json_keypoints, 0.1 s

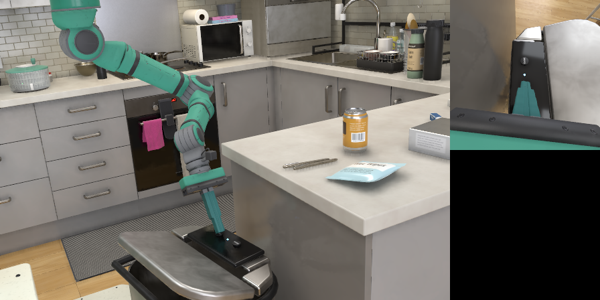R 266 -498 720, 2 -54 -84, -100 -5 0, 0. Camera -211 -1590 1341, 40 86 -31, 89 -45 -8
{"arm": {"points": [263.2, -432.9, 821.3, 276.1, -497.1, 720.3, 256.2, -498.0, 720.3]}}

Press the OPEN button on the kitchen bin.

{"arm": {"points": [263.7, -434.4, 840.2, 276.6, -498.5, 739.1, 256.4, -499.4, 739.1]}}
